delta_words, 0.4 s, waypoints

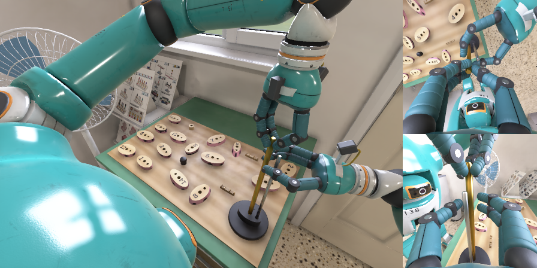R 147 294 265, -96 0 29, 29 1 96, 26, tips 0 -22 146, 12 21 147, -12 21 146. L 140 232 267, 1 100 0, 48 0 -88, 0, tips 0 11 145, 12 -5 145, -12 -5 146. Base. Camera 564, -1 63 78, 100 1 0

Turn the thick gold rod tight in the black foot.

R right 0 open 1t500500500i500500500m500499500 L up 1 away 1 cw 54 tipright 1t500493497i500504498m500505498 B500500500
